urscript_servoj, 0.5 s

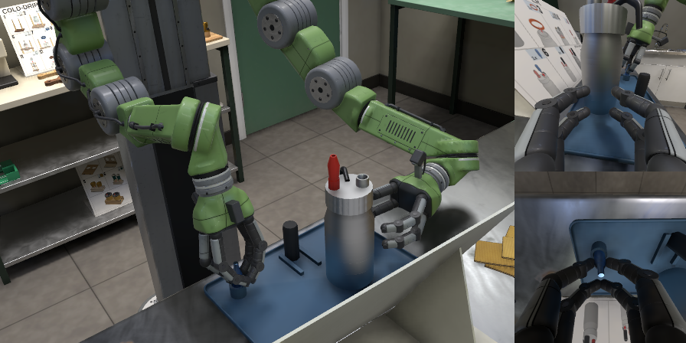R joints -7 -14 75 46 145 109 55, 579 -134 56, 30 3 -95, -12 99 -1, 12, tips 18 -14 146, 18 15 146, -18 6 145, -18 -5 146. L joints 18 33 0 46 119 -115 26, 618 112 63, 22 -97 -14, -98 -22 0, 30, tips 18 23 146, 18 -23 147, -18 -23 147, -18 22 147. Torso joints 730. Base. Camera 1205 -391 638, -78 38 -50, 48 87 -9
servoj([-0.1297, -0.2528, 1.3109, 0.8111, 2.5265, 1.8962, 0.9660]) # right
rq_move(230) # right
set_thumb([0.018, -0.014, 0.146]) # right
set_index([0.018, 0.015, 0.146]) # right
set_middle([-0.018, 0.006, 0.145]) # right
set_ring([-0.018, -0.005, 0.146]) # right
servoj([0.3158, 0.5743, 0.0026, 0.7977, 2.0826, -2.0029, 0.4576]) # left
rq_move(195) # left
set_thumb([0.018, 0.023, 0.146]) # left
set_index([0.018, -0.023, 0.147]) # left
set_middle([-0.018, -0.023, 0.147]) # left
set_ring([-0.018, 0.022, 0.147]) # left
set_torso([0.730])
set_base([0.000, 0.000, 0.0000])

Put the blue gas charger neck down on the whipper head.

servoj([-0.1292, -0.2580, 1.3413, 0.8140, 2.5072, 1.9357, 0.9458]) # right
rq_move(255) # right
set_thumb([0.018, -0.001, 0.141]) # right
set_index([0.018, -0.003, 0.138]) # right
set_middle([-0.018, -0.010, 0.137]) # right
set_ring([-0.018, 0.011, 0.137]) # right
servoj([0.3141, 0.2633, 0.1684, 1.2124, 2.0702, -1.9028, 0.5471]) # left
rq_move(193) # left
set_thumb([0.018, 0.023, 0.147]) # left
set_ring([-0.018, 0.023, 0.147]) # left
set_base([0.000, 0.000, 0.0001])
